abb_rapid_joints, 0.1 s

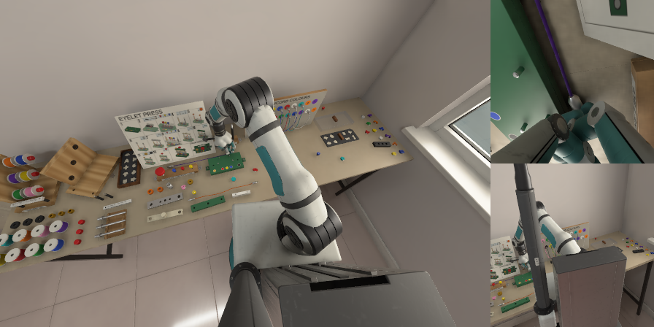R joints -28 54 87 -4 53 90, 540 242 21, -19 -16 -97, 51 -86 4, 27, tips 0 31 91, -17 8 107, 11 13 147, -11 12 147, 4 2 127. Torso joints 709. Base. Camera 8 184 837, 48 -4 -88, -8 -100 0
MoveAbsJ [-28.0,53.6,86.9,-3.5,53.1,89.8], vmax, fine, tool0;
g_MoveTo 26.7;
Set_thumb [0.0,30.9,91.5];
Set_index [-16.8,8.0,107.5];
Set_middle [11.1,13.2,146.9];
Set_ring [-10.7,11.8,146.6];
Set_little [3.8,2.4,127.3];
Set_torso [709.1];
Set_base [0.0,0.0,0.0];

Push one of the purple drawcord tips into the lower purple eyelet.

MoveAbsJ [-26.3,53.0,88.3,-4.0,52.3,88.6], vmax, fine, tool0;
g_MoveTo 24.5;
Set_thumb [0.0,27.9,100.8];
Set_index [-20.8,6.9,96.0];
Set_middle [6.6,12.8,146.4];
Set_ring [-7.2,16.3,147.1];
Set_little [16.6,5.3,111.4];
